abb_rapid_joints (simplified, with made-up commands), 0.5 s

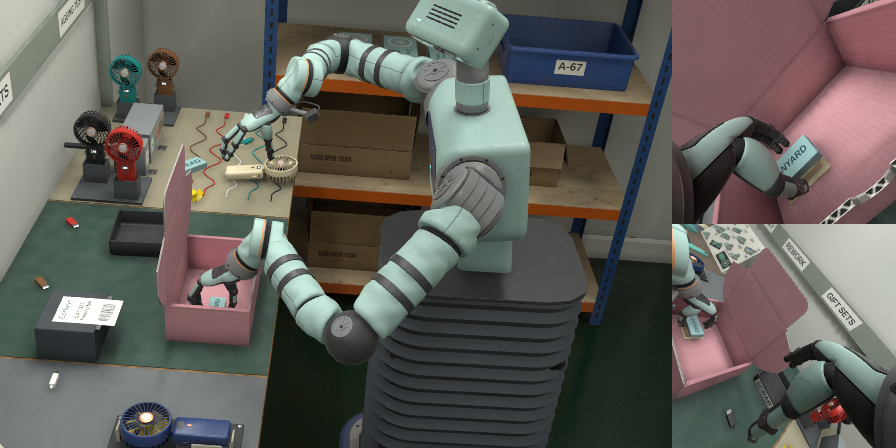R joints 74 62 -51 129 81 -89 84, 478 -105 243, 13 6 -99, 90 41 14, 81, tips 13 -10 103, 18 89 104, 3 90 105. L joints 44 42 -46 109 52 -95 89, 515 151 36, 0 0 -100, -100 1 0, 47, tips 12 -9 105, 18 -69 105, 3 -69 106. Torso joints 228. Base. Camera 331 1597 1162, -2 -85 -53, -100 -2 7
T_ROB_R: MoveAbsJ [73.6,62.3,-50.8,128.7,81.1,-89.4,84.4], v10, fine, tool0;
T_ROB_R: g_MoveTo 80.6;
T_ROB_R: Set_thumb [12.6,-10.4,103.3];
T_ROB_R: Set_index [17.8,89.1,104.2];
T_ROB_R: Set_middle [3.4,89.7,105.3];
T_ROB_L: MoveAbsJ [43.6,42.1,-45.6,109.2,51.9,-95.5,88.5], v10, fine, tool0;
T_ROB_L: g_MoveTo 47.0;
T_ROB_L: Set_thumb [12.1,-9.5,104.7];
T_ROB_L: Set_index [18.0,-68.9,105.4];
T_ROB_L: Set_middle [2.9,-69.3,105.5];
Set_torso [227.8];
Set_base [0.0,0.0,0.0];

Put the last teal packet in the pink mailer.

T_ROB_R: MoveAbsJ [66.9,68.7,-50.4,123.3,76.5,-87.1,87.8], v200, fine, tool0;
T_ROB_R: g_MoveTo 66.1;
T_ROB_R: Set_thumb [12.7,-1.4,104.6];
T_ROB_R: Set_index [17.7,78.4,105.5];
T_ROB_R: Set_middle [3.4,79.3,105.3];
T_ROB_L: MoveAbsJ [49.2,45.1,-39.5,116.0,66.5,-108.9,94.3], v200, fine, tool0;
T_ROB_L: g_MoveTo 42.9;
T_ROB_L: Set_thumb [13.1,-13.4,104.7];
T_ROB_L: Set_index [18.0,-65.9,105.4];
T_ROB_L: Set_middle [3.9,-66.3,105.5];
